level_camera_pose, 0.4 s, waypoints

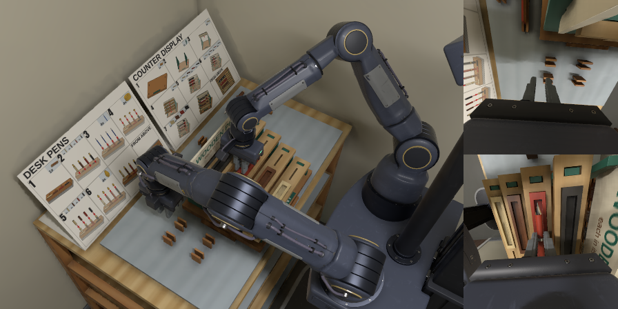R 33 1065 779, 0 100 0, -84 0 54, 12. L -179 1114 663, 0 100 0, 84 0 -54, 18. Base. Camera 2058, 0 79 61, 100 -1 0
R508766445500600500416500554012 L455779416500600500584500446018 B500500500

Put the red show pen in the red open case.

R509770444500600500416500554000
